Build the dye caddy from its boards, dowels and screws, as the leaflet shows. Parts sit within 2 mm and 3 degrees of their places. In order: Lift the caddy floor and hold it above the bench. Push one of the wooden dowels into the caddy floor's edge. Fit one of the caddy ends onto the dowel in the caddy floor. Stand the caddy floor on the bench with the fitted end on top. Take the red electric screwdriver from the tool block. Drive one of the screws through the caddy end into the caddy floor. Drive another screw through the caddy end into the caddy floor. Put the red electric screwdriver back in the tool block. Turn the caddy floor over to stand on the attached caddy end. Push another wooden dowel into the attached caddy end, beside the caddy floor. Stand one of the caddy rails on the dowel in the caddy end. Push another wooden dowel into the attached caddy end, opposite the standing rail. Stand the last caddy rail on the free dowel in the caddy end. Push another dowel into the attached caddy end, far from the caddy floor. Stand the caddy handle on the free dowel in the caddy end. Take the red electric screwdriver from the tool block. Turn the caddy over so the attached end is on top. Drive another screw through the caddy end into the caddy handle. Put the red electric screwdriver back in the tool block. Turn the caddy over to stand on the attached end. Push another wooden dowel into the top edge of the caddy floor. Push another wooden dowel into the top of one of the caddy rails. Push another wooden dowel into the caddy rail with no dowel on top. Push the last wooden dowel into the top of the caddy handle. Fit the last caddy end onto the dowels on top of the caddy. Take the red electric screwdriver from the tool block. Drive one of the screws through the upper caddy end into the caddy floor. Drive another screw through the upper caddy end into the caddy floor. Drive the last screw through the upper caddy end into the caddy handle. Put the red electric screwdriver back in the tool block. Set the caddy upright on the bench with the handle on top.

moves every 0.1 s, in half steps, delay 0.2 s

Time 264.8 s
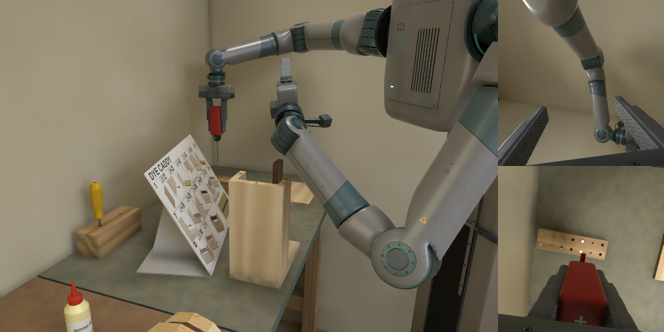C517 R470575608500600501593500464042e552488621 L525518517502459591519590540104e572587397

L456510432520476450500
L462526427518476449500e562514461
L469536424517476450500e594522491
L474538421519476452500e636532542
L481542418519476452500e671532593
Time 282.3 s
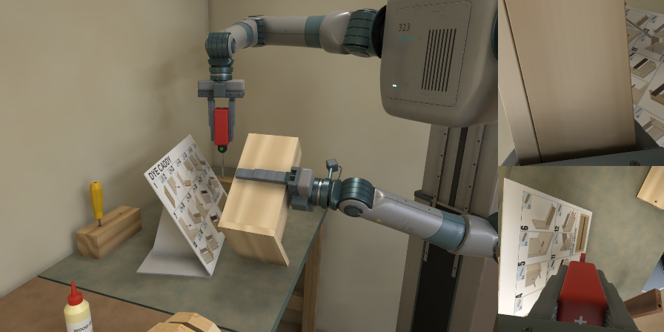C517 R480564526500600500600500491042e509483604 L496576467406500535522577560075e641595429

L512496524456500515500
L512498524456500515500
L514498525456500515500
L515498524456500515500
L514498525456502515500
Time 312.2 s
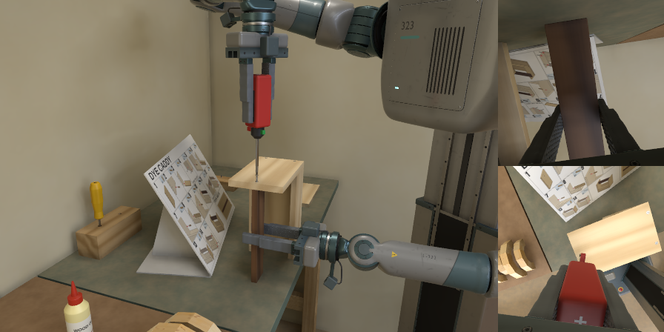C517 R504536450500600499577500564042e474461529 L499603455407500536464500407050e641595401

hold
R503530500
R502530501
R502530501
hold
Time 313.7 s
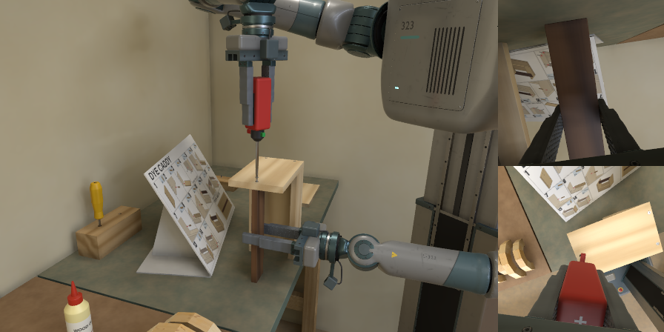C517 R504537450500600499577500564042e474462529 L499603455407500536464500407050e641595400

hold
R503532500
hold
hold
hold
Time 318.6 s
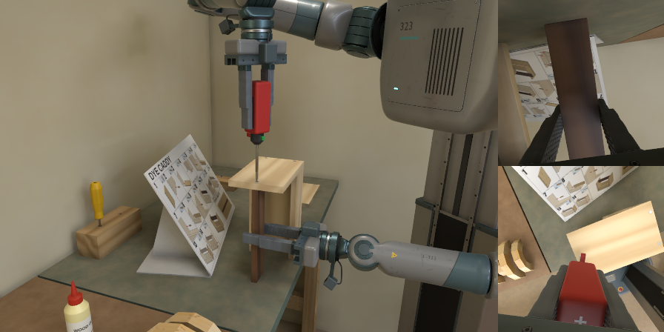C517 R504538450501600499578500563042e473463529 L499603455407500536464500407050e641595400

R453458530500490500500
R422476544500484500500
R392486564500480500500
R372492574500478503500
R365492581500478503500e523530582
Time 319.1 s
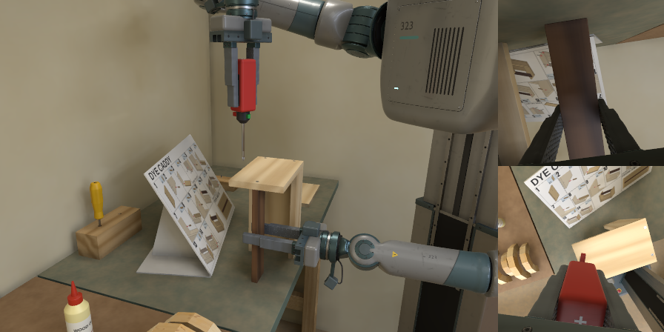C517 R494528456501600498574501567042e476460538 L499603455406500535465500406050e642595402

R363492580500480503500e523524570
R363492580500482503500e521520556
R361492579502482504500e514522541
R360496580503482502500e512516531
R360502580502482504500
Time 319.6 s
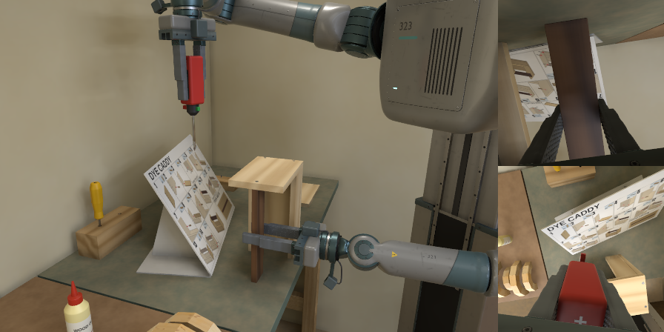C517 R464527473501600498563501578042e481467556 L499603455406500535465500406050e642595402

R364522578500482503500
R372544574500482503500
R380570570500482503500
R386590565502484504500
R396604559502484504500e482540477
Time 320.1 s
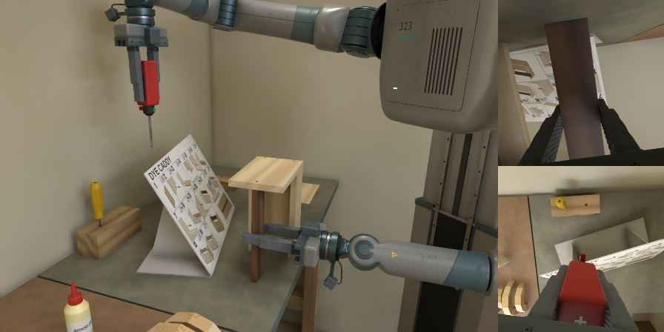C517 R434532491501600498551501586042e482472561 L499603455406500535465500406050e642595402

R403614553502484504500
R415624547502484504500
R428632539502484504500
R448628529500488503500
R464616518500492503500e487554468
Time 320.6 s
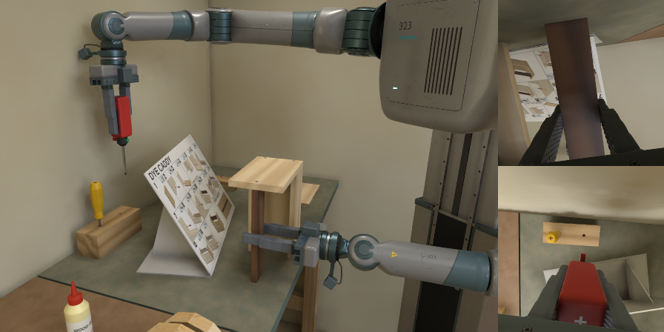C517 R411556504501600499540500591042e479481556 L499603455406500535465500406050e642595402

R481586508e489540472 Le495500496
R492558501500498503500e493530480
R500526497e494514485
hold
hold
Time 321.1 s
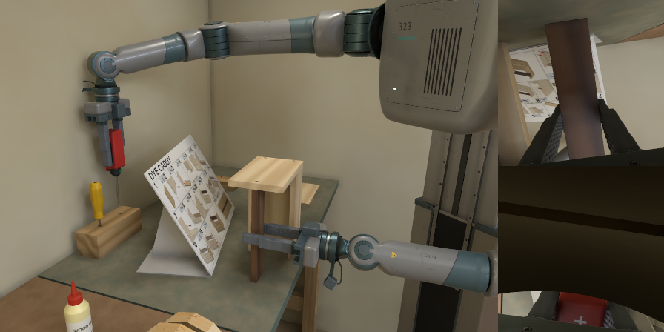C517 R404578507500600499536501593042e477492551 L499603455406500535465500406050e642595402

hold
hold
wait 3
R503506500
R503518500502498501500
R503528500
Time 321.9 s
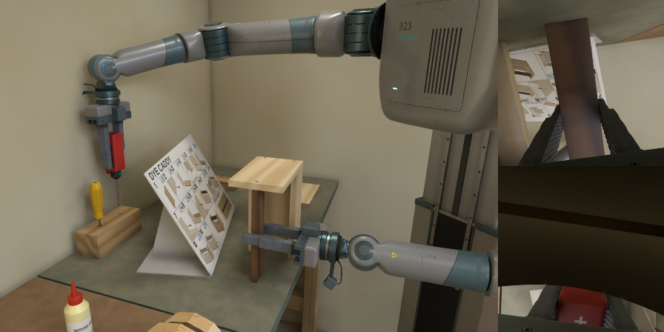C517 R405579507500600499536501593042e476493550 L499603455406500535465500406050e642595402

R503530500
R503530500
R503532500
R504542498
R504554498
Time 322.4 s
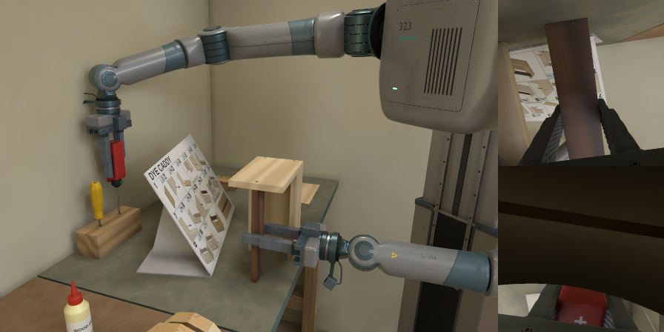C517 R404586507500600500535500594042e476496549 L499603455406499535465500406050e642595402

R503556500
R502552501
R502538501
R503526500
R503512500
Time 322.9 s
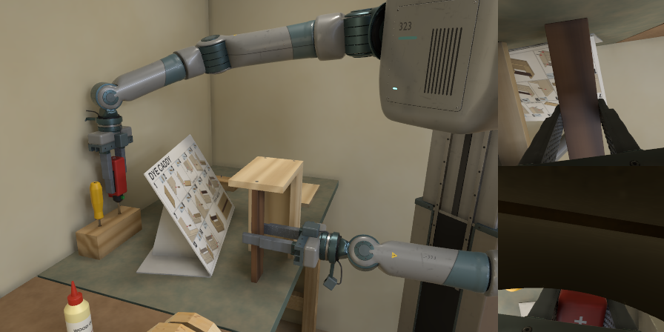C517 R404598507500600500535500594042e476502546 L499603455406499535465500406050e642595402

R503504500
hold
hold
hold
hold
R503498500500500500520
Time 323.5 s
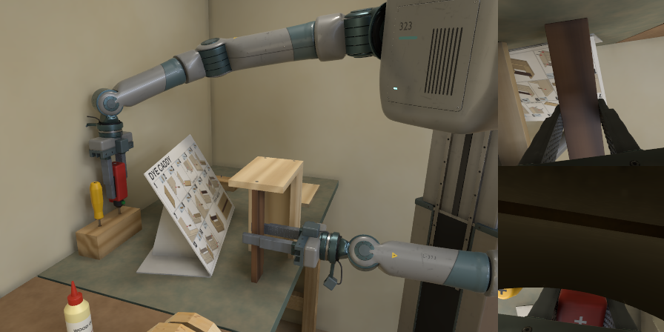C517 R404601507500600500535500594042e476505545 L499603455406499535465500406050e642595402

hold
hold
hold
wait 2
R504488498
R504472498e500482503
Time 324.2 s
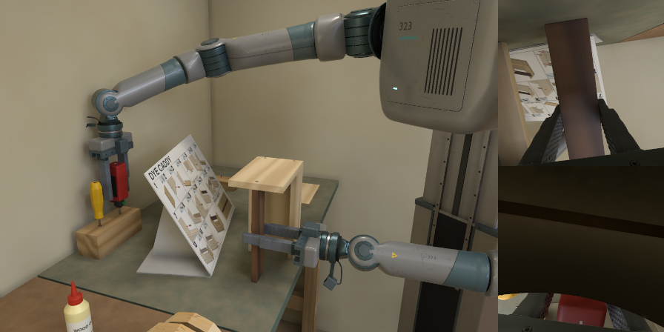C517 R404601507500600500535500594062e476505545 L499603455406499535465500406050e642595402

R504442498e500468510
R503406500e503450520
R506382499e505442524
R506372499500500500500e503440520
R506386499
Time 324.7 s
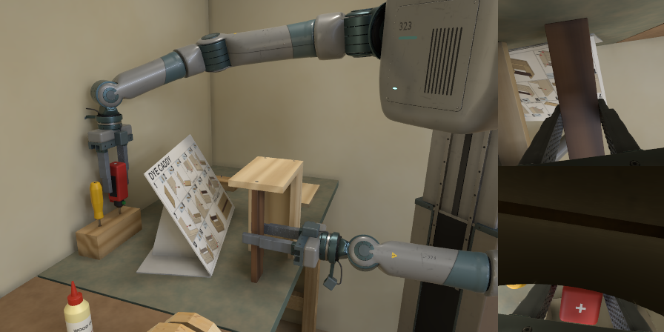C517 R404593507500600500535500594062e476500547 L499603455406499535465500406050e642595402

R506414499
R506448499
hold
R501490498
hold
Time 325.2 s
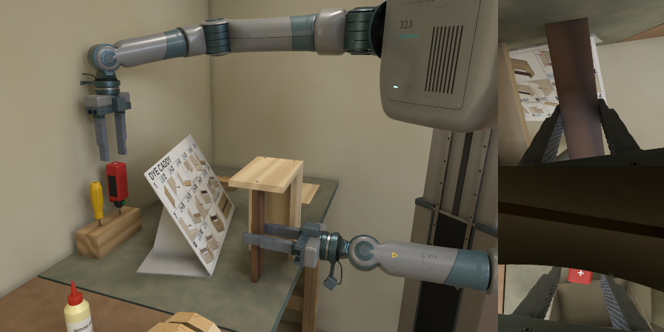C517 R405572507500600500535501594062e477489552 L499603455406499535465500406050e642594403

hold
hold
hold
L503484500
L503468500497500500500
L502454501493500502500
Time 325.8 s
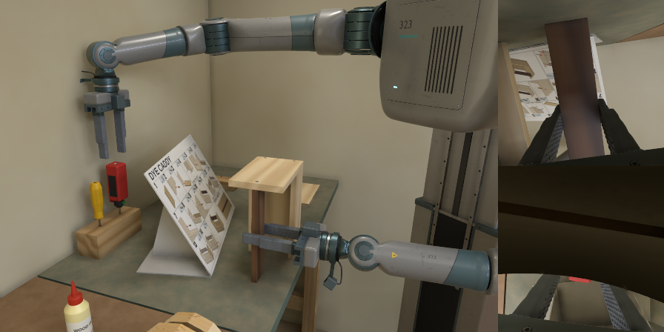C517 R405571507500600500535500594062e477489551 L499603455406499535465500406050e642594403

L503448500491502506500
L504440501483502510500e478504456
L504436501475502514500e471502448
L505436504469500514500e465500446
L504438505466502515500e460494447
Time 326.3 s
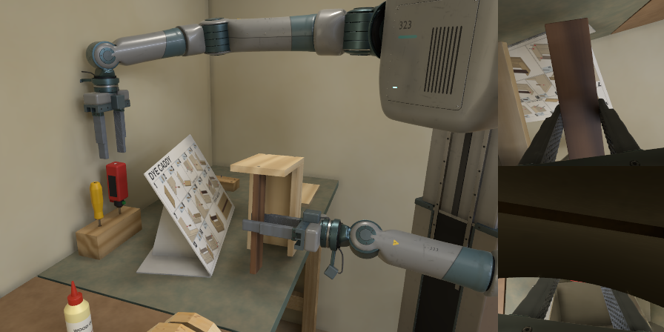C517 R405571507500600500535500594062e477489552 L499595455406501535465484408050e640594396

L505440506466502515500e458492449
L506444509466502515500e456492452
L507448510466500515500e455490456
L506454512466500515500
L506460515466502515500
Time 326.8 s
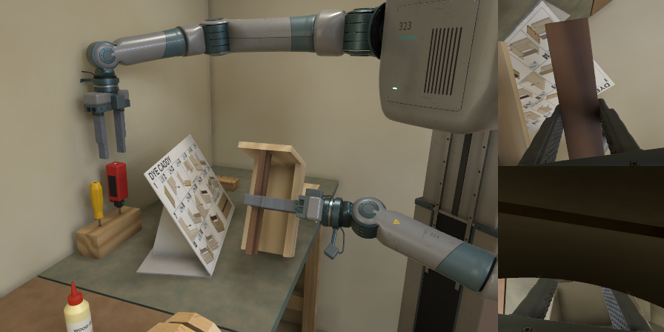C517 R405571507500600500535500594062e477489552 L500583456406501535469451419050e632593383

L508466516466502515500
L510474517466502515500
L510476520466500515500
L510482523465500514500
L512486524465500514500
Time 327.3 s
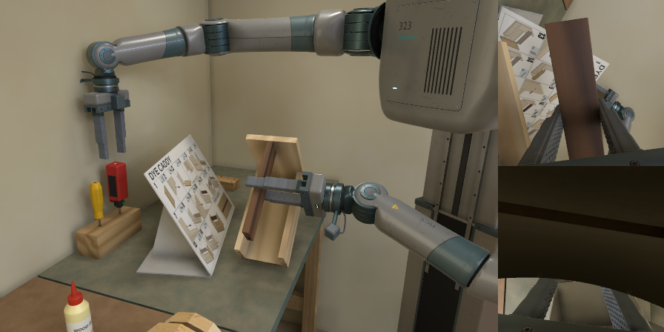C517 R405571507500600500535500594062e477489552 L501576460407501536477424440050e622591375

L512488524464502515500
L511490526465502516500
L511490526464502515500
L514492528464502515500e467496500
L514492528464500515500e464494501
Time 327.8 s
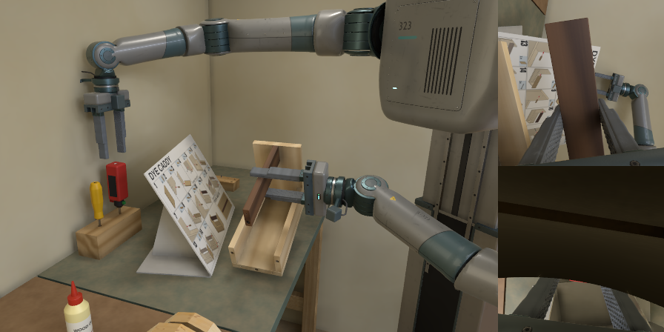C517 R405571507500600500535500594062e477489552 L503575465407501535487406469050e615589373

L513490530464500515500
L513490530464500515500
L513490530462502514500
L514492531461502516500
L514490531462502517500
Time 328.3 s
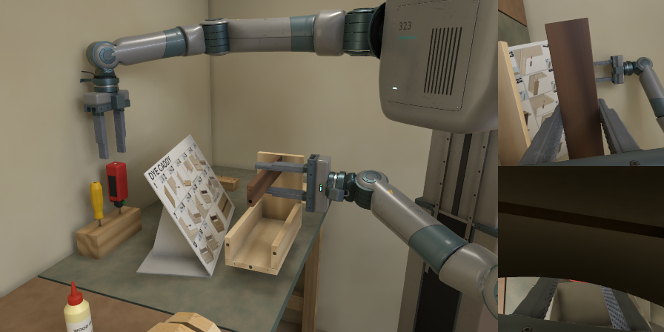C517 R405571507500600500535500594062e477489552 L505574472406501535499400501050e608588374

L514492531462502517500
L514492528461500516500
L514490528461500516500
L514490528461500516500
L512494527460502517500e462490511
